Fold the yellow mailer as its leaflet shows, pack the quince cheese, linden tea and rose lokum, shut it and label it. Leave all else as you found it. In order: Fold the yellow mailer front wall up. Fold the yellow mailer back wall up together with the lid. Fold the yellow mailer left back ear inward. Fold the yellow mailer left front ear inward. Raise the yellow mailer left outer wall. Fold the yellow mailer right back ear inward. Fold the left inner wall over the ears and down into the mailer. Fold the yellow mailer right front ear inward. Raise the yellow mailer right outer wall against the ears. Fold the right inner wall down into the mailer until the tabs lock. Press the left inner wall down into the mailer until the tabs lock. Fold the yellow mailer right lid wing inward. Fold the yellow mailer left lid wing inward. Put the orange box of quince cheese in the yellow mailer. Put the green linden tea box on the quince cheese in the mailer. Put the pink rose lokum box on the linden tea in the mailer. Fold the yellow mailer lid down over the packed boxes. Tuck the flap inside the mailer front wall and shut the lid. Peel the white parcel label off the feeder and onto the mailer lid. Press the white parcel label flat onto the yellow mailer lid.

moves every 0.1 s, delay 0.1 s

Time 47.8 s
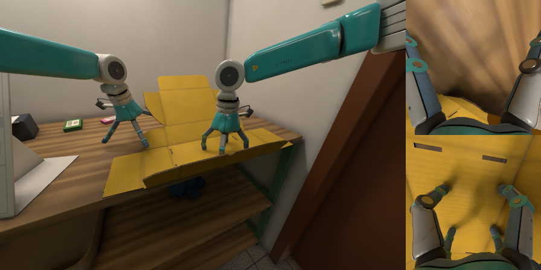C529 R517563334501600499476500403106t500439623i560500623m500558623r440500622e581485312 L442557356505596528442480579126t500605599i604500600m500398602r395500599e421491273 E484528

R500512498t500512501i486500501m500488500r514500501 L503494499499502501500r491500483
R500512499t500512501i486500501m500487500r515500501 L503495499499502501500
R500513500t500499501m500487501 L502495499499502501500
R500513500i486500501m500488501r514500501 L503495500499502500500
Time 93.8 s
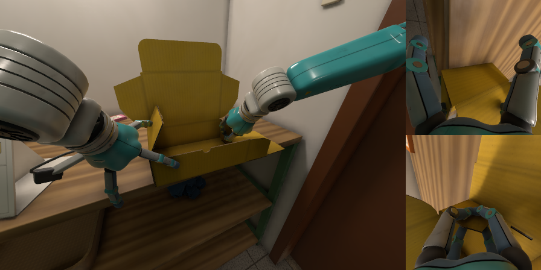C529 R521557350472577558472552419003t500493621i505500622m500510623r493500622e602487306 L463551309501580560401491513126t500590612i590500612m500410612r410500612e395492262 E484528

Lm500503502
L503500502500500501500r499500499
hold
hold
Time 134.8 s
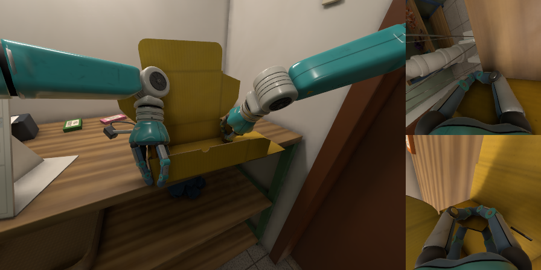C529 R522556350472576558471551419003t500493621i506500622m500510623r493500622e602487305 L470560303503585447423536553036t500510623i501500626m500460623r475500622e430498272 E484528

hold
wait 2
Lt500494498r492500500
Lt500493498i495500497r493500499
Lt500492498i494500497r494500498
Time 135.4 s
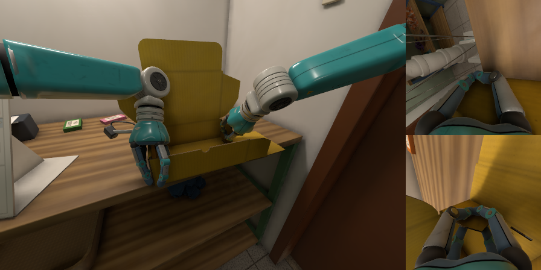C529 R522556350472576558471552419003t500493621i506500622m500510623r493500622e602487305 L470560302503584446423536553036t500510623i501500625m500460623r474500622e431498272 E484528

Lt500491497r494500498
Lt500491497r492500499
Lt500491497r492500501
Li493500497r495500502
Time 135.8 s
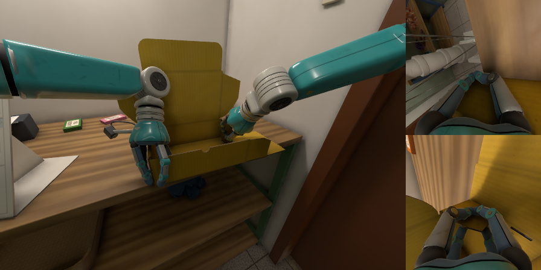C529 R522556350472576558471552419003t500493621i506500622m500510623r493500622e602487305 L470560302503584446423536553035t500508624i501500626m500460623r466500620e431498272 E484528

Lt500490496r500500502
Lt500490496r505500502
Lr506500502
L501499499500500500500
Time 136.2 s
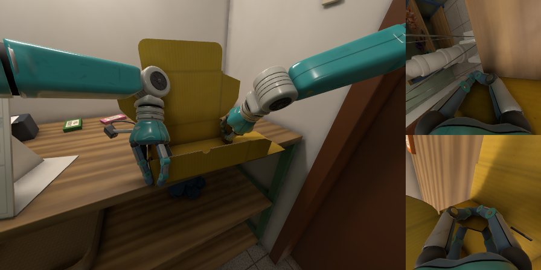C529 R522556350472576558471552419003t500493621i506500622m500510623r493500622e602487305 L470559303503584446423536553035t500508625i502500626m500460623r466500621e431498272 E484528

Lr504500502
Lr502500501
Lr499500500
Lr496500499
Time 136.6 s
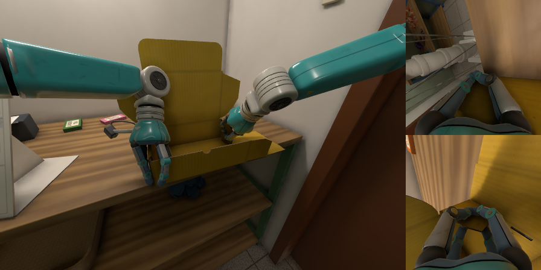C529 R522556350472576558471552419003t500493621i506500622m500510623r493500622e602487305 L471559303503584447423536553035t500508626i502500626m500460623r470500623e430498272 E484528

Lr495500498
L501499499498501497500r495500498
L501499498497501495500r494500498
L501499497497501496500t500489496
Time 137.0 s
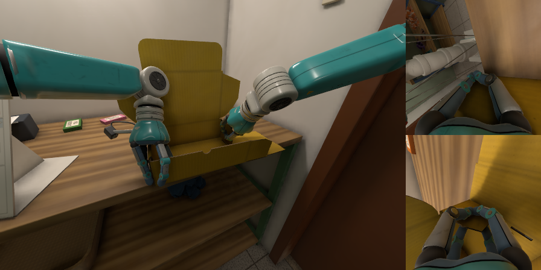C529 R522556350472576558471552419003t500493621i506500622m500510623r493500622e602487305 L471559302506583445425540553035t500508626i502500626m500460623r465500621e430499272 E484528

Lr498500500
Lr503500502
Ri471499475m500471478r533499471 Lr505500502
Lm500508500r505500502
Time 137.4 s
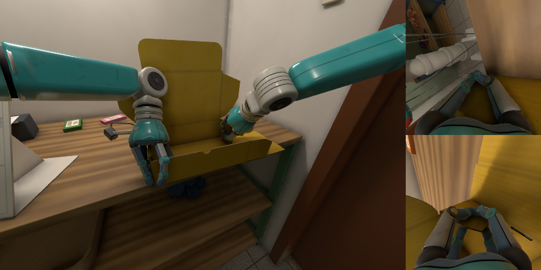C529 R522556350472576558471552419003t500493621i506500622m500510623r493500622e602487305 L471559302507583444426542553035t500508627i502500626m500460623r464500622e430499272 E484528

Lm500508501r506500502
Lm500508501r506500502
Lm500506501
Lm500504500r506500501
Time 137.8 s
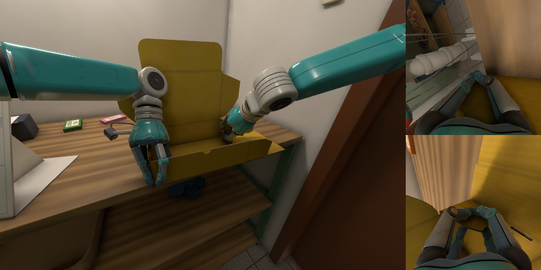C529 R522556350472576558471552419003t500493621i506500622m500510623r493500622e602487305 L471559302507583444426542553028t500508627i502500626m500467623r468500624e430499272 E484528

L500500499m500506499r506500501
Lm500507498r506500501
Lm500507498r506500501
Lm500506499r506500501
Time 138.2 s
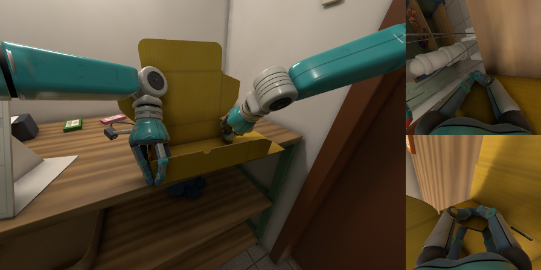C529 R522556350472576558471552419003t500493621i506500622m500510623r493500622e602487305 L471559302507583444426542553022t500508627i502500626m500473622r470500626e430499272 E484528

Lm500503500r506500501
Lm500499502r506500501
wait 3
L499504497
L499507497
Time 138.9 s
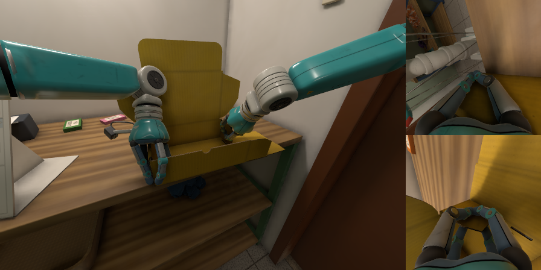C529 R522556350472576558471551419003t500493621i506500622m500510623r493500622e602487305 L471559303508583445426542553023t500508627i503500627m500471624r471500627e430499272 E484528

L499510497m500499499
L499511497m500498498
L499512497m500496498
L499513496m500497498
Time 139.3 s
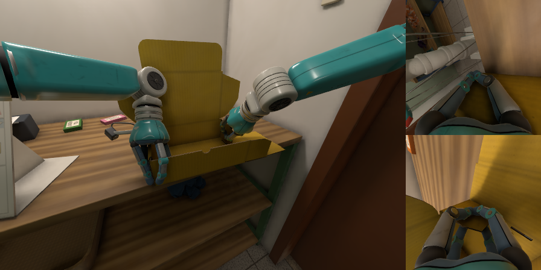C529 R522556350472576559471552419003t500493621i506500622m500510623r493500622e602487305 L471559303509583445427542553025t500508627i504500627m500469622r472500627e430499272 E484528

L499513496m500498499
L499514496m500501501
hold
hold
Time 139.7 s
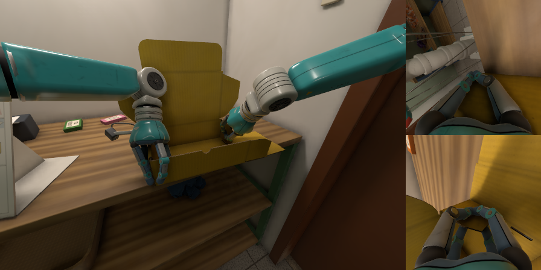C529 R522556350472576559471552419003t500493622i506500622m500510623r493500622e602487305 L471560303509584446427542553027t500508626i504500627m500468622r474500626e430499272 E484528

hold
Lm500504501
Lm500506501
Lm500508500
Lm500508499
Lm500508498
hold
Lm500508500
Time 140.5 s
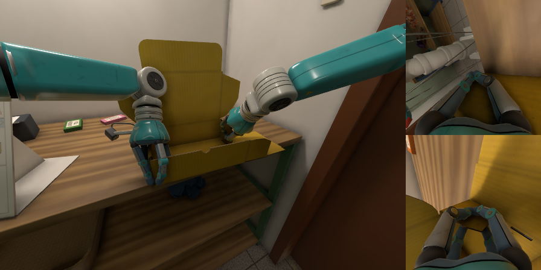C529 R522556350472576559471552419003t500493622i506500622m500510623r493500622e602487305 L471559303508584446427542553022t500508627i504500627m500472623r474500626e430499272 E484528

Lm500506501
Lm500505501
hold
hold
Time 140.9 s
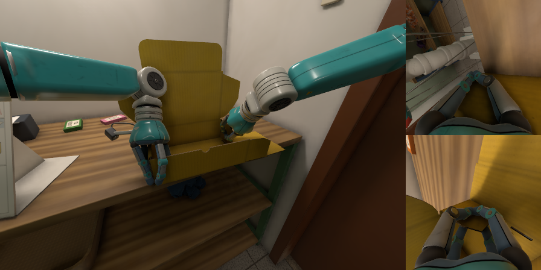C529 R522556350472576559471552419003t500493622i506500622m500510623r493500622e602487305 L471559303508584446426542553020t500508626i504500627m500474625r474500626e430499272 E484528

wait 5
L499510495t500484492i482500491m500516494r521500491
L499507494498501502500t500476484i469500479m500528485r533500482
L499504493t500469477i460500467m500535477r542500472
L500500491m500525484
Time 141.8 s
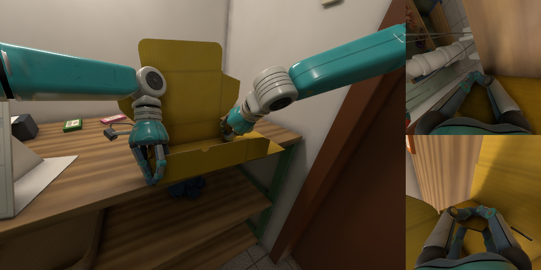C529 R522556350472576558471551419003t500493621i506500622m500510623r493500622e602487305 L471560303508584447426540554006t500506626i502500626m500487618r476500625e429499271 E484528

L499497491t500471478m500520488r539500474
L498494493497501500500
L499493493r536500477
L499492493r533500478
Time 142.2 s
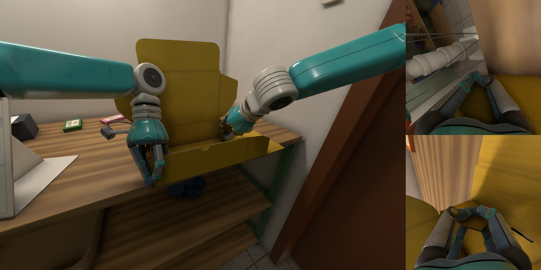C529 R521556349471576558472551419003t500493622i506500622m500509623r493500623e602486305 L471558301507585447426540554004t500506626i502500626m500489618r481500623e426499271 E484528

L498492494498501500500
L498492494
Rt500520486i471499475r533499470
hold
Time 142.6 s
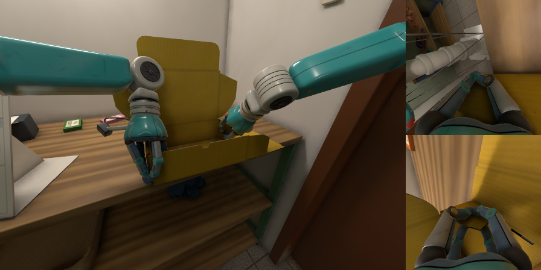C529 R521556349471576557472551418003t500493622i506500622m500509623r493500623e602486305 L471555300507585447425540554004t500506626i501500626m500489619r481500622e424498271 E484528

hold
Ri471499475m500472479r533499470
Ri471499475r533499470
Ri471499475r533499470
Ri471499475r533499470
Ri471499475r533499470
Ri471499475r533499470
Ri471499475r533499470
Ri471498475r533499470
Ri471498475r533499470
Ri471498475r533499470
Ri471498475r533499470 L498503497
Ri471498475r533498470 L498508497
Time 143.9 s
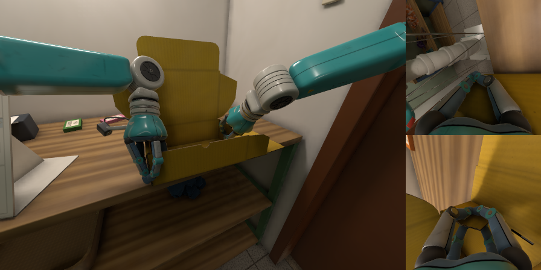C529 R521556349470576557473551418003t500493622i506500622m500509623r493500623e602486305 L471555300507585447426540554004t500506626i501500626m500489619r482500622e424498271 E484528

Ri471498475r533498470 L499510497m500520486
Ri471498475r534498470 L499511497
Ri471498475r534498470 L499510497
Ri470498475r534498470 L499509498498501500500
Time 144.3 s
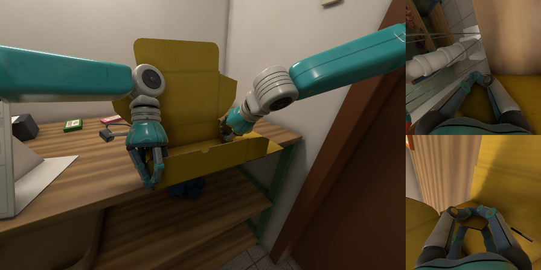C529 R521556349470576557473551418003t500493622i506500622m500509623r493500623e602487305 L471560300507585448426539555005t500506626i501500626m500488619r482500622e424500271 E484528

Ri470498474r534498469 L498509498
Ri470498474r534498469 L498511498r532500479
Ri470498474r534498469 L498512498
Ri470498474r534498469 L498513498
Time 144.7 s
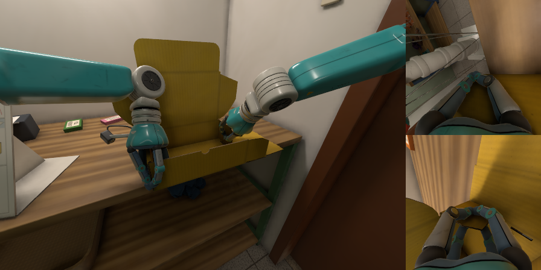C529 R521556349471576558473551419003t500493622i506500623m500509623r493500623e602487306 L471560300507586450426539556005t500506626i502500626m500488619r483500622e424501271 E484528

Ri470498474m500473480r534498469 L498514498i462500468
Ri470498474r534498469 Lr531500480
Ri470498474r534498469
Ri470498474r534498469
Ri470498474r534498469
Ri470498474r534498469
Ri470498474r534498469
Ri470498474r534498469
Ri470498474r534498469 Lm500506495r512500497
Ri470498474r534498469 Lm500494499r506500500
Ri470498474r534498469 L498514498
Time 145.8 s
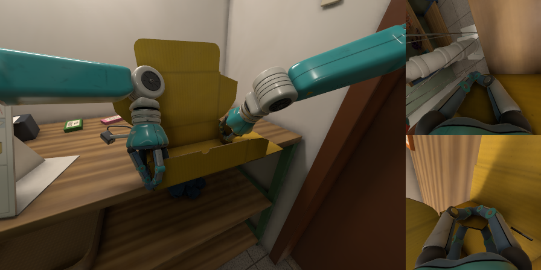C529 R521556349471576558473551419003t500493622i506500623m500509623r493500623e602487306 L471560300508586450427539556006t500506626i502500626m500487618r483500622e424501271 E484528

Ri470497474r534498469 Lm500494499
Ri470497474r534498469 Lm500494498r507500499
Ri470497474r534498469 Lm500494498r507500499
Ri470497474r534498469 Lm500494499r507500499
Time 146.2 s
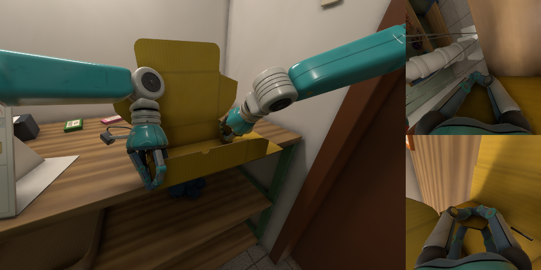C529 R521556349471576558473551419003t500493622i506500623m500509623r493500623e602487306 L471561300508586450426539555014t500506626i500500625m500479616r481500624e424501271 E484528

Ri470497474r534498469 Lm500497503
Ri470497474r534498469 Lm500499503r507500499
Ri470497474r534497469
Ri470497474r534497469 Lm500501500r506500500
Ri470497474r534497469
Ri470497474r534497469 Lm500501499
Rt500516490i476498482m500479486r528498478 Lm500501499
R503501503t500506497i491499495m500492496r511499494 L499512497m500501499
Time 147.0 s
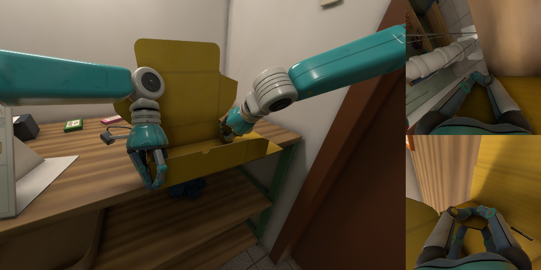C529 R521556349471576558473551419003t500493622i506500623m500509623r493500623e602487306 L471561300508586450426539555017t500506626i500500626m500476618r481500624e424501271 E484528

R503500503t500499500i501500500m500501500r499500500 Lr506500500
R503499502t500498500i502500500m500502500r498500500
R502498501t500497500i503500500m500503500r497500500 Lm500499501
R503493497t500496499i503500499m500504499r497500499 Lm500498502
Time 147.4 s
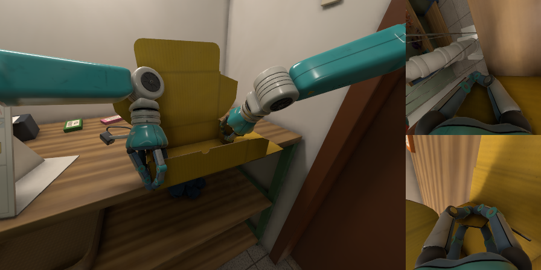C529 R522556349472576558472551419008t500490622i509500623m500511623r489500623e602487305 L471561300508586450426539555016t500506626i500500626m500477618r481500625e424501271 E484528

R504487492t500486500i515500499m500513499r487500499
R506482488t500479500i525500498m500520500r476500498 Lm500498502
R507479486t500477501i529500500m500526501r473500500 Lr506500500
R508478485t500473501i529500501m500528501r471500501 Lm500501500
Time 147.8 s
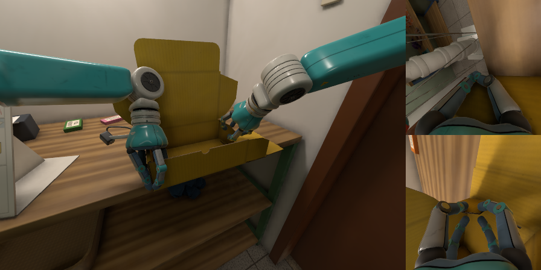C529 R524549344472576558472552419044t500471623i529500622m500528623r471500622e607483304 L471561300508586450426539555019t500506626i500500626m500474620r481500625e424501271 E484528

R509480487499499498500t500472501i528500501m500529500r472500501e512483495 Lm500503498
R518487500494495491500t500470500i528500500m500529499r472500500e507473497 Lm500504497
R527494514490490484500t500475499i525500499m500526499r475500499
R531497521487487482500t500485499m500517499r483500499 Lm500503497
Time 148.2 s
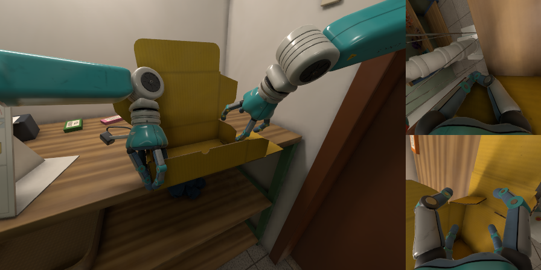C529 R531543342477582553481549415103t500441624i557500624m500557624r443500624e610475302 L471561300508586450426539555016t500506626i500500626m500477618r481500625e424501271 E484528

R531497521486486482500 Lm500501498
R531497521486485482500t500498500i503500500r497500500 Lm500500499
R531498521485485483500 Lm500497502
R531499520484485485500 Lm500496503
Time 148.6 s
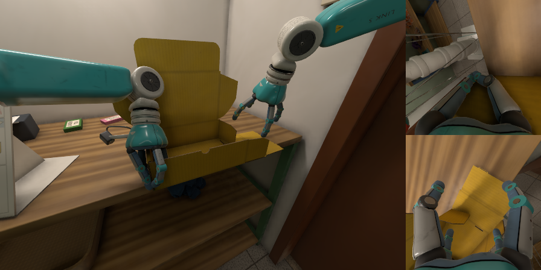C529 R547542351494596528515528405126t500430623i570500623m500569623r430500623e609465302 L471560300508586450426539555015t500506626i500500626m500478616r481500625e424501271 E484528

R529499518485485487500 Lm500498502
R517499512490490492500
hold
R500500501500499499500
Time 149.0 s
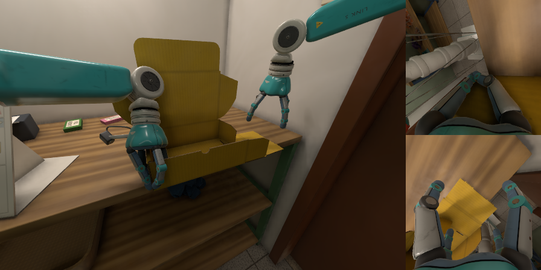C529 R555542356504599513531511405126t500430623i570500623m500569623r430500623e606465304 L471560300508586450426539555018t500506626i500500626m500475618r481500625e424501271 E484528

hold
Rt500496499i504500499m500504499r496500499
Rt500488494i512500494m500513494r488500494
Rt500480488i520500488m500521488r480500488
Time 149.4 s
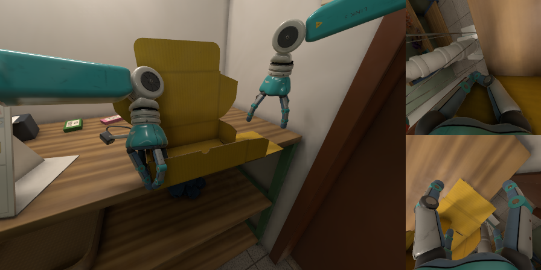C529 R555542355504599513531511406126t500428623i572500623m500571623r429500623e605465304 L471560300508586450426539555018t500506626i500500626m500475618r481500625e424501271 E484528

Rt500475483i527500483m500527483r473500483
Rt500476482i525500481m500526480r474500480
Ri518500485
Rr492500491
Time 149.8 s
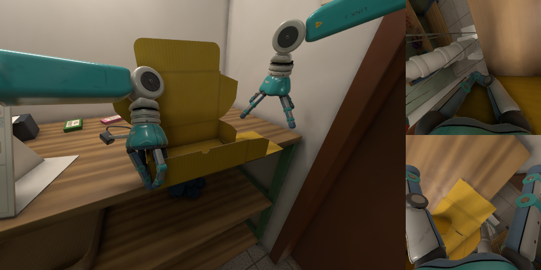C529 R555542355504599513531511406126t500399604i601500603m500602602r398500603e605465304 L471560300508586450426539555018t500506626i500500626m500475618r481500625e424501271 E484528

Rt500496495
hold
R502502504499501500500
R510511517497503499500
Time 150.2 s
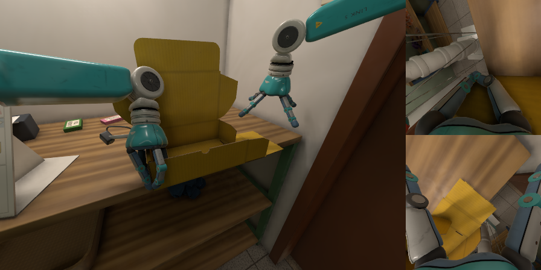C529 R556542356504599513531511406126t500396600i603500601m500604600r397500601e605465304 L471560300508586450426539555018t500506626i500500626m500475618r481500625e424501271 E484528

R518521530495505498500
R518527533494506498500
R511527528495506497500
R495523512498505497500
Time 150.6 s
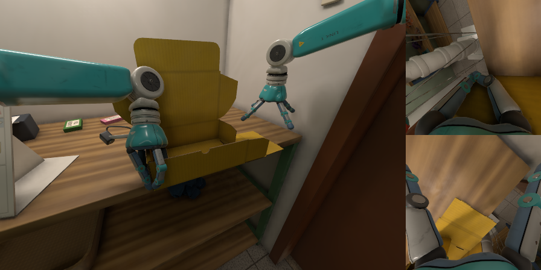C529 R562551367508600505524503403126t500396600i603500601m500604600r397500601e599472308 L471560300508586450426539555018t500506626i500500626m500475618r481500625e424501271 E484528

R482518497500503498500
R479512490499497501500e493501501
R482510487498491504500
R483508486497488506500
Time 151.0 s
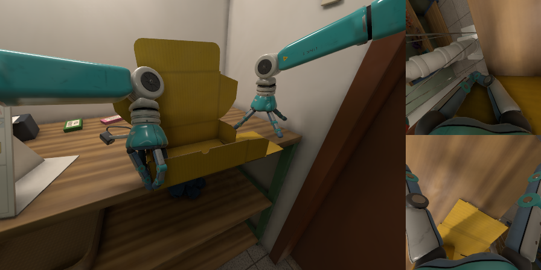C529 R555558365508600503525501403126t500396600i603500601m500604600r397500601e592477310 L471561300508586450426539555018t500506626i500500626m500475618r481500625e424501271 E484528

R483507485497487506500
R482504486499492505500
R481502486501497503500
R479500489504499502500
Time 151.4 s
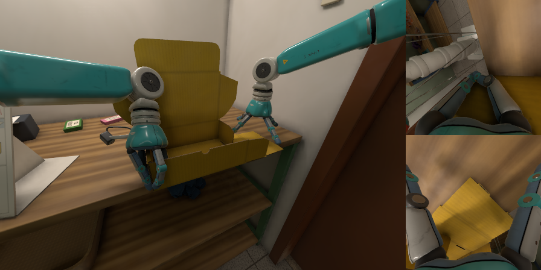C529 R548561358500600501538501408126t500396600i603500601m500604600r397500601e593478310 L471561300508586450426539555018t500506626i500500626m500475618r482500625e424501271 E484528

R477500493506500503500
R476500499507500504500r497500496
R475499503507500503500r496500495
R476499507505500502500
